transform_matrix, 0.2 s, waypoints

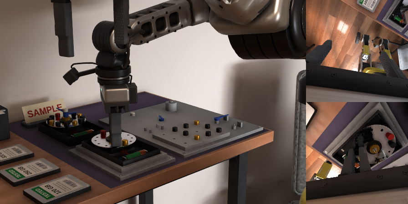R 428 73 901, 0 0 -100, 71 -70 0, 11. L 298 271 1142, 0 0 -100, 0 -100 0, 110. Base. Camera -190 824 1266, 55 -79 -28, -82 -57 -1
right matrix: 0.701 0.713 0.000 0.428 0.713 -0.701 -0.005 0.073 -0.004 0.003 -1.000 0.901; gripper: 0.011
left matrix: 1.000 -0.001 -0.001 0.298 -0.001 -1.000 -0.001 0.271 -0.001 0.001 -1.000 1.142; gripper: 0.110
base: 0.000 0.000 0.000

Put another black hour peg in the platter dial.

right matrix: 0.702 0.713 0.000 0.428 0.713 -0.702 -0.004 0.073 -0.003 0.003 -1.000 0.899; gripper: 0.008
